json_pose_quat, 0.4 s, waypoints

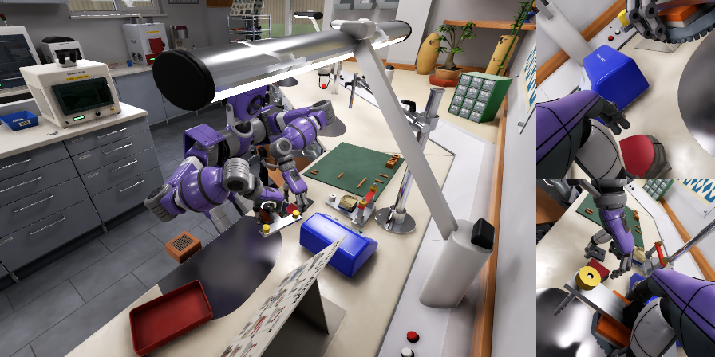R 486 -276 133, 4 -3 -100, 32 95 -1, 59, tips 15 10 124, 24 83 126, 6 87 126, -10 43 56. L 460 -100 58, 0 0 -100, -96 26 0, 68, tips 15 -5 124, 24 -88 126, 6 -88 125, -10 -40 66. Base. Camera 889 -763 690, -54 64 -54, 78 63 -2
{"right": {"position": [0.486, -0.276, 0.133], "rotation": [0.024, 0.163, 0.986, -0.011], "gripper": 0.059, "thumb": [0.015, 0.010, 0.124], "index": [0.024, 0.083, 0.126], "middle": [0.006, 0.087, 0.126], "ring": [-0.010, 0.043, 0.056]}, "left": {"position": [0.460, -0.100, 0.058], "rotation": [0.000, -0.607, 0.794, 0.001], "gripper": 0.068, "thumb": [0.015, -0.005, 0.124], "index": [0.024, -0.088, 0.126], "middle": [0.006, -0.088, 0.125], "ring": [-0.010, -0.040, 0.066]}, "base": [0.000, 0.000, 0.000]}

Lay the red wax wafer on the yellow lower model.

{"right": {"position": [0.485, -0.276, 0.135], "gripper": 0.044, "thumb": [0.018, 0.047, 0.115], "index": [0.020, 0.062, 0.123], "middle": [0.007, 0.067, 0.123]}, "left": {"position": [0.461, -0.098, 0.046], "rotation": [0.000, -0.600, 0.800, 0.001]}}
